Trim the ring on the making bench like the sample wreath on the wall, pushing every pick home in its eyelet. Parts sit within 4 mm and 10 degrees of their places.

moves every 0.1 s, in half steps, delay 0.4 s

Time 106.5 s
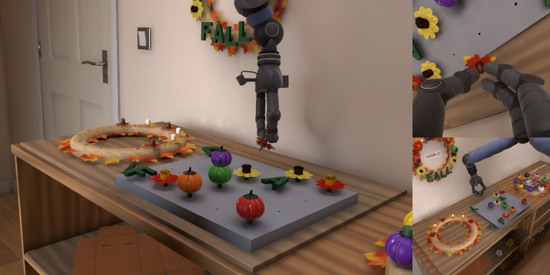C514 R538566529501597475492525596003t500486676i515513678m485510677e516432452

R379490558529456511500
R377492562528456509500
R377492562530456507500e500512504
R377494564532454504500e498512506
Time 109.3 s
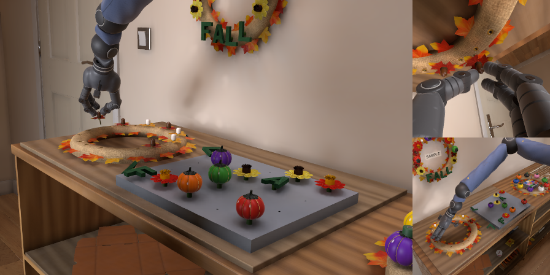C514 R414566601475579557404473496004t500485676i515512678m485511678e496445476

R494508506
R496508506
R498508504t500501500i500497499
R498508500m500501500
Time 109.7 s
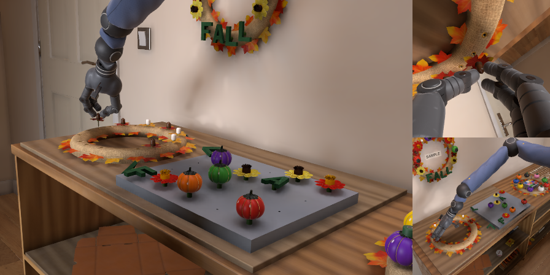C514 R414567600472578557408462507003t500486676i515513678m485511677e499450474

R498506500i500498499
Rt500500499
Rm500501501
hold
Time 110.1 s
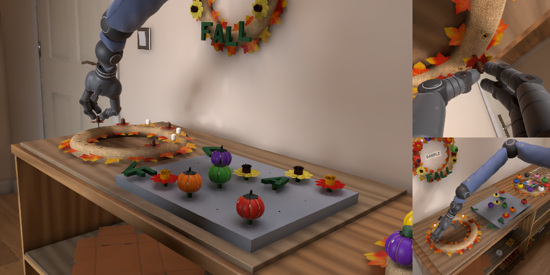C514 R414569601472578556408462507002t500487676i515513678m485509677e498452475

R498498498502500500500t500502500
R498508496506500504500t500503499i500497499m500499499e510516492
R500518494510500506500
R500522496508500506500
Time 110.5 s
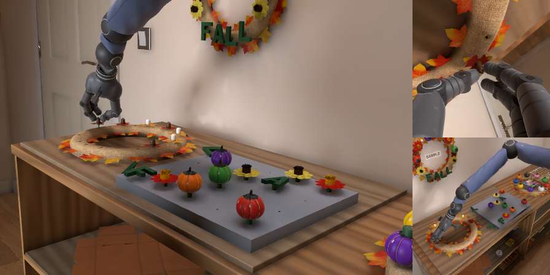C514 R414570601472578556408462507003t500486676i515512678m485510677e498453475

R498518500t500501500
R494516500t500501500
R494518500
Rt500501500i500495499m500499500
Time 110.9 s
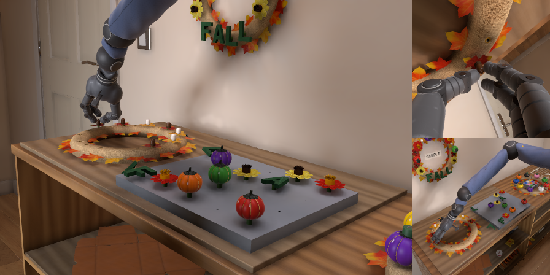C514 R414572601471575559409460506002t500486676i515512678m485510677e500455473

Rt500502500
hold
R492518500t500502500
R492516500i500495499
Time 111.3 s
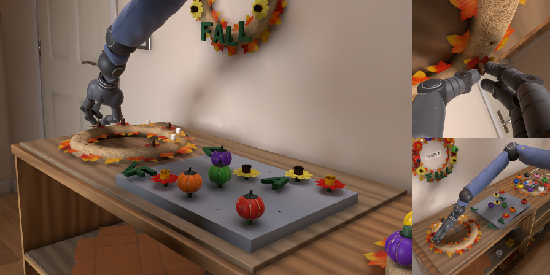C514 R415574601470573561409458505001t500488675i515514678m485510677e501458472

R494508498t500501500i500498500
R494502496t500499500i500501500m500501500
R494500496t500497500i500502500m500503500
R494498496t500496500i500503500m500504500
R494496496t500494501i500504500m500505500
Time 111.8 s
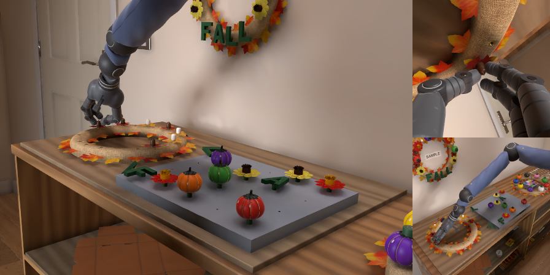C514 R415574601469573561410458505001t500488675i515514678m485509677e501458472

R494494496t500490502i500506500m500509501
R496484496t500489502i500504500m500509501
R498470496500500498500t500489502e498478502
R503458486498498494500t500495501
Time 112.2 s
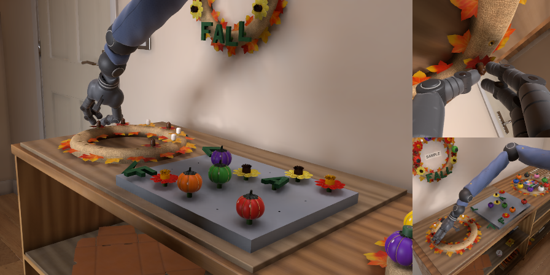C514 R415574601470573561409458505004t500487674i515516678m485511677e501458472

R509454472494498490500t500501500
R519458443489496485500
R528460417487494479500e513426477
R537466396483494473500e507414478
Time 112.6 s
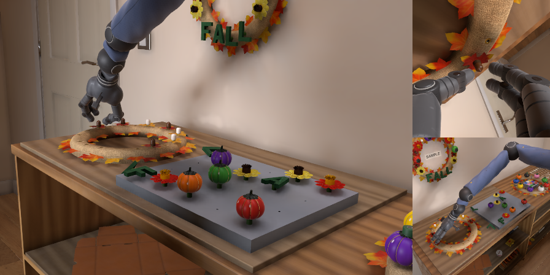C514 R414571600470573561409458505023t500476676i515521678m485520678e501455472

R542474384476492469500e497410482
R544484380472490465500e486414491
R544490382470490463500e476420499
R544498384468488464500e466426508
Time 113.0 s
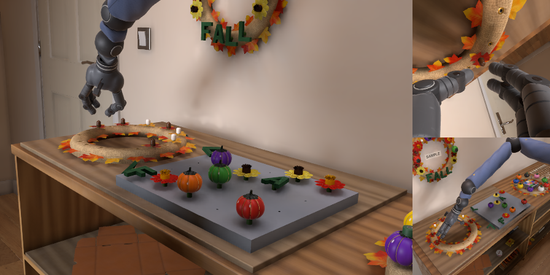C514 R419562589476580555405469504023t500476677i515521679m485521678e504442468

R546502382468488462500e459434514
R548508381468490464500e477476513
R548514383466490466500e485500515
R551522387468490470500e483500517
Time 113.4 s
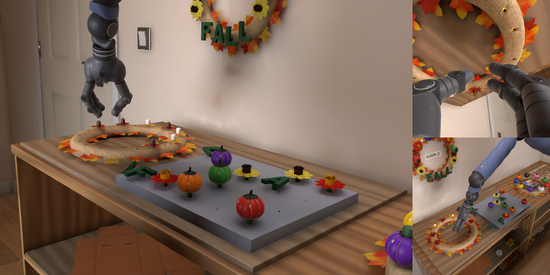C514 R429559563493591540400492501022t500476676i515521679m485521678e503424464

R547528396471490471500e477496521
R542534414477492477500e477504523
R535538434481496483500
R526538459485498489500
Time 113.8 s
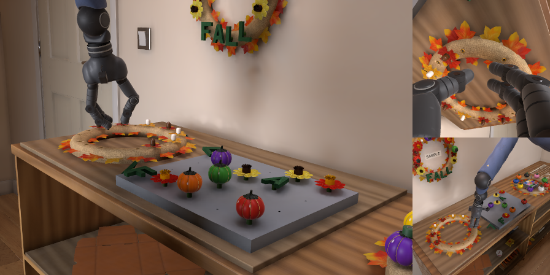C514 R441561538514597520402516491022t500476676i515521679m485521678e499416465

R519534477490498491500
R508520492
hold
R498496498
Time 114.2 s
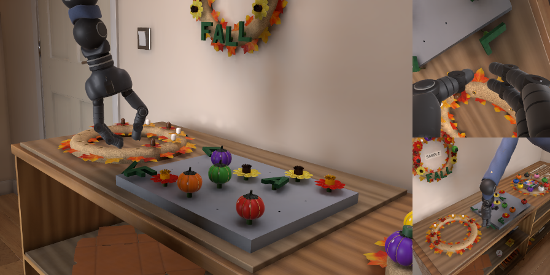C514 R451569519529596506406529481022t500476676i515521679m485521678e495416468

R498496498
hold
hold
R490498491502492504500e527520483
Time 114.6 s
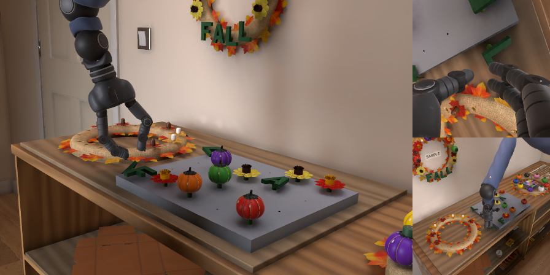C514 R454574516532595502408532479022t500476676i515521679m485521678e494419471

R483500483504486508500e548536468
R485504481504486508500e550538465
R489508487504488506500e533524476
R492506494
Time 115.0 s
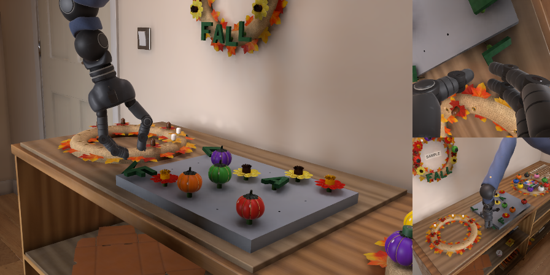C514 R453573516532595503408532478022t500476676i515521679m485521678e494419471

R494500498
hold
hold
hold
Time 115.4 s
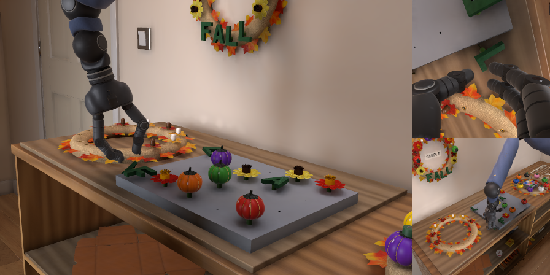C514 R451575513527596509409528470022t500476676i515521679m485521678e502425465

hold
R504512500500498500500
R506526502500498502500
R508532502
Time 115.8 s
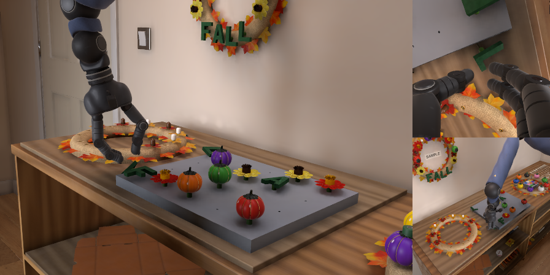C514 R451575513527596509409528470022t500476676i515521679m485521678e502425465

R508530504502500500500
R504522502
R500514500e518532491
hold
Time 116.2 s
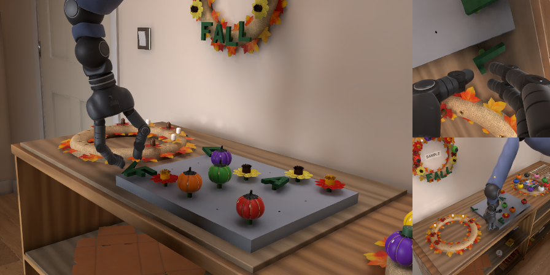C514 R452579513526596509409527469022t500476676i515521679m485521678e504427465

R500500500i500501500
hold
Ri500501500
Rt500504500i500497500m500496500
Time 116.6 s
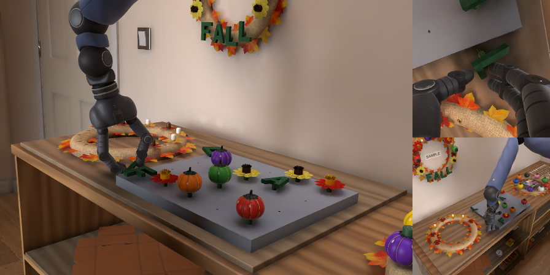C514 R453583513525596509409527470022t500476676i515521678m485521678e505433464

Rt500505500i500496500
Rm500496500
Rt500505500i500496500m500495500
Rt500505500i500496500
hold
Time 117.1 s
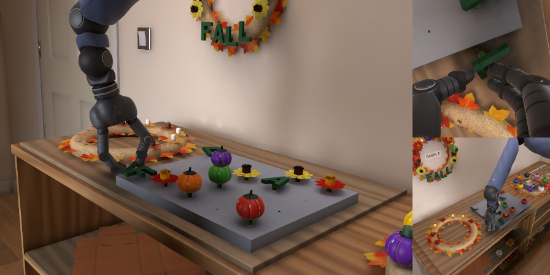C514 R453583514526596509409527470019t500478676i515520678m485520678e506434464

Rt500502499i500499500
Rt500503498i500498499m500497499
Rt500502499i500499499m500498499
Ri500498500
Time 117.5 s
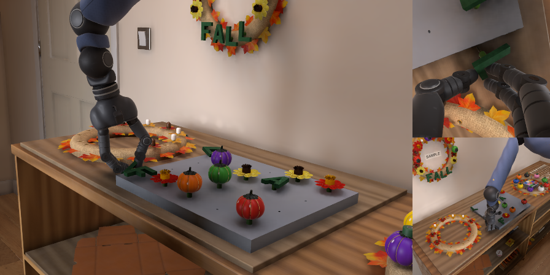C514 R453584514526596510409527470008t500484676i515515678m485515678e506434464

R496496500
R494488500
R494476502
R492460504i500498499
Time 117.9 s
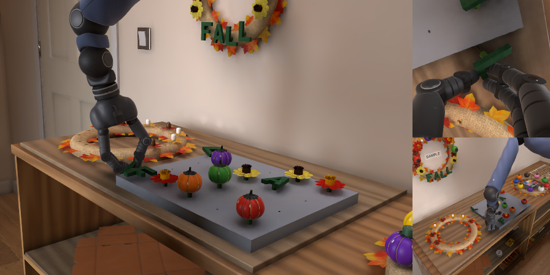C514 R453584514526596510409527470006t500486676i515515677m485513677e506434464

R492450504498498500500
R492454504492486496500
R492468504486470493500
R486472509478450491500e463468526
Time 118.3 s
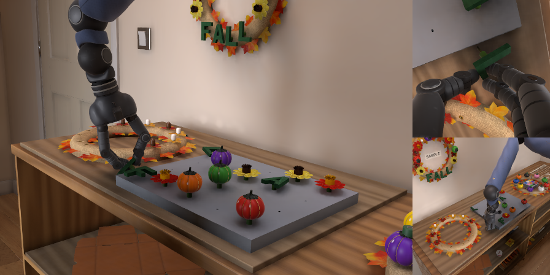C514 R453581514526596510409527470005t500485676i515515678m485512677e506432464

R481472513469436489500e450464537
R477474517463426488500t500502499m500499500e442468543
R475478519461422488500i500498499e434474547
R473482519457420490500t500503499i500497499m500498500e428476550
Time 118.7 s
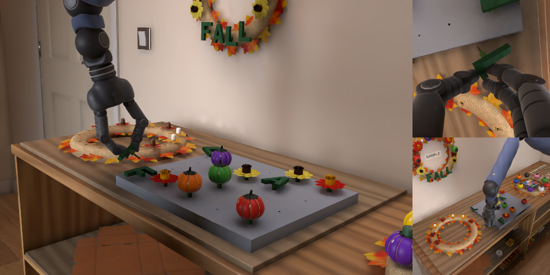C514 R452572515527596507416527453005t500485676i515514678m485512677e503426464

R473484521456418492500e424478550
R475488519456420494500e426484546
R475490519454420496500e424486544
R475492519452422498500e424490542
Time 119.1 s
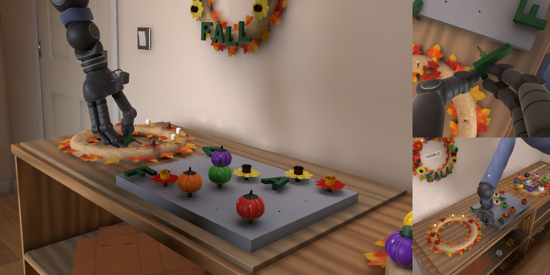C514 R447568519533594499457514411005t500486676i515514678m485512677e491418473

R473492519452422500500i500496499e418492542
R471494519450422502500
R471494519448422505500
R471494519448426507500
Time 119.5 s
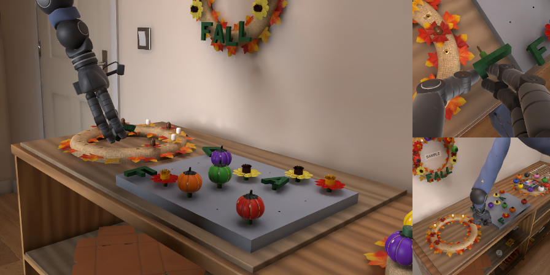C514 R442566523539591489515482403004t500486676i515514678m485511677e474413483

R473496521446428507500
R471498521446428509500e404508535
R471498523446432511500e403508531
R471498521452440510500e411512526
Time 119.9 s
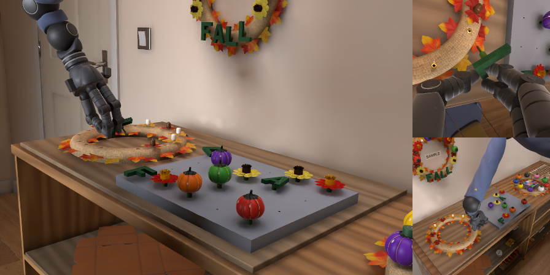C514 R437565527545587481564453439004t500486676i515514678m485511677e457411491

R475502517460452510500e425516522
R481506513470464507500e447520517
R486506509478474507500e475526513
Re494522508
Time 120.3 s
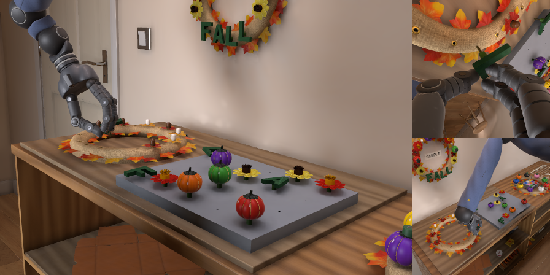C514 R432565531551581472585447499004t500486676i515514678m485511677e437412498

R498500500498496500500
hold
R498498498500500500500
hold
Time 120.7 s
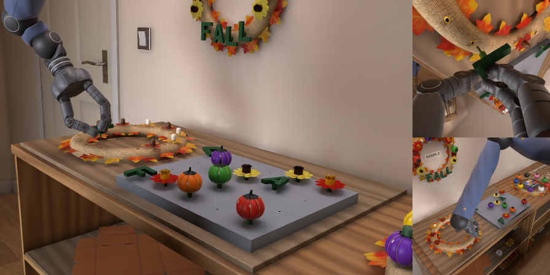C514 R428567534553579469584455531004t500486676i515514678m485511677e426415502

R498498498
R496504498496502496500
R496508498492504492500
R494508498492504492500
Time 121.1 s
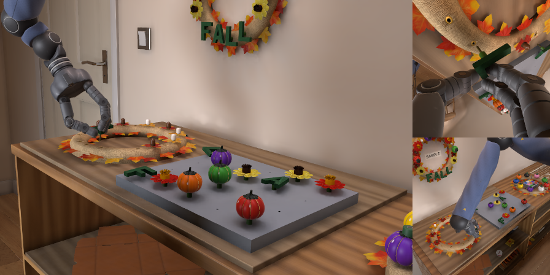C514 R428567534554579469584455531004t500486676i515514678m485511677e425415502

R494506498496502494500
R498506496
R502508494500500498500
R504508494
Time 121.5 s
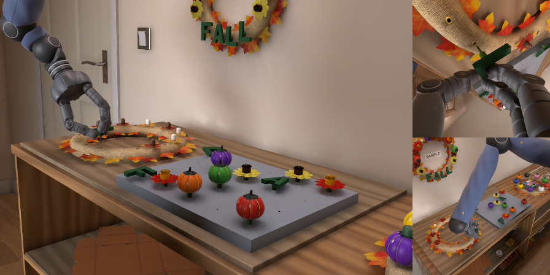C514 R428568534555576465583454531004t500486676i515514678m485511677e422418503

R504508494
R502508496
R500510498
R500506498
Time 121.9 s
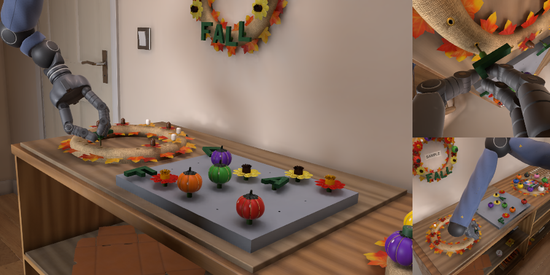C514 R428570533557574464582452532004t500486676i515514678m485511677e419421504

hold
Rt500502500
Rt500501500i500498499m500501500
hold
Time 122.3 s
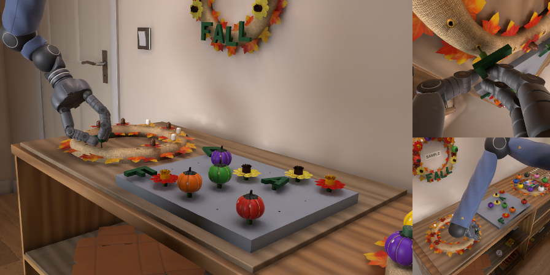C514 R428573533557574464582452532004t500486676i515514678m485511677e420423505

hold
hold
R498496498
hold
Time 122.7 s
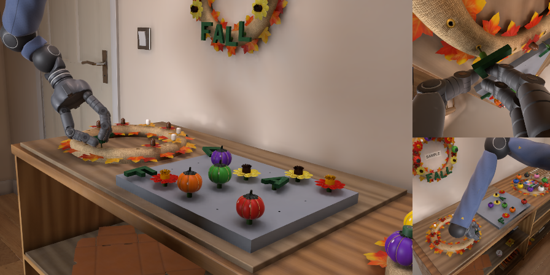C514 R429573533557574464582452532004t500486676i515514678m485511677e420424505

hold
hold
R498504502492508502500
R498508504486512503500
R498508504490510502500
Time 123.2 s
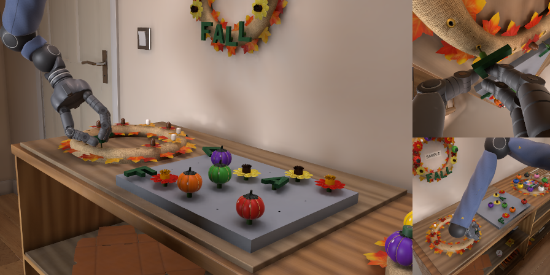C514 R429573533557574464582452532004t500486676i515514677m485511677e420423505

hold
hold
R498496496
hold
